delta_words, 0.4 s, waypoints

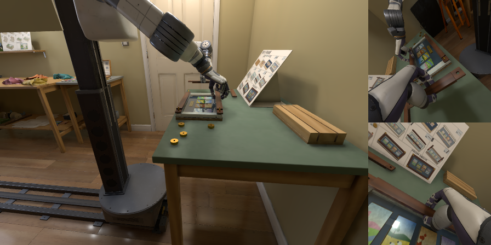R 165 220 827, 2 100 7, 98 -1 -20, 22, tips 15 30 124, 24 64 126, 6 69 123, -10 42 56, -22 42 51. L 121 185 1112, 1 100 1, 16 -1 99, 21, tips 15 -28 124, 25 -64 126, 6 -65 125, -11 -43 56, -22 -42 51. Base. Camera 1078, -1 40 92, 100 3 0

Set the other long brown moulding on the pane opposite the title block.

R right 1 up 2 near 5 tipaway 0 close 14t502523492i497481494m500501500r500499500l501499501 L right 2 tipaway 0 close 16t501485496i499507498m500507497r501501500l500500500 B500500500
